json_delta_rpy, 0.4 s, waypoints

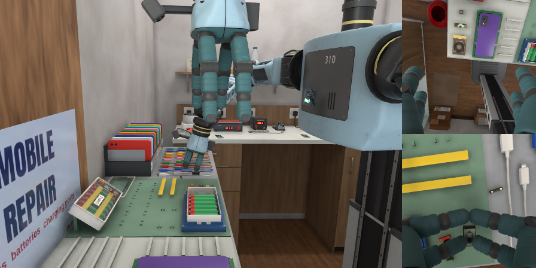R 388 -297 34, 24 -5 -97, -21 -98 0, 0, tips 18 -6 108, 19 7 108, -19 11 110, -19 -11 109. L 402 249 315, 0 0 -100, 0 -100 0, 112, tips 19 66 131, 19 -66 131, -19 -66 131, -19 66 131. Base. Camera 467 616 351, -12 -97 -20, -99 12 1

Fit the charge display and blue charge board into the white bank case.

{"right": {"position": {"x": -2.9, "y": 85.0, "z": -6.0}, "rotation": {"roll": 0.2, "pitch": 0.0, "yaw": 6.5}, "thumb": {"thumb_x": 0.0, "thumb_y": 0.7, "thumb_z": -0.6}, "index": {"index_x": 0.0, "index_y": -1.4, "index_z": -0.1}, "middle": {"middle_x": 0.0, "middle_y": -3.6, "middle_z": -2.4}, "ring": {"ring_x": 0.0, "ring_y": 3.0, "ring_z": -1.9}}, "left": {"position": {"x": 1.0, "y": 1.2, "z": -0.8}, "rotation": {"roll": -0.1, "pitch": 0.0, "yaw": 0.0}}}
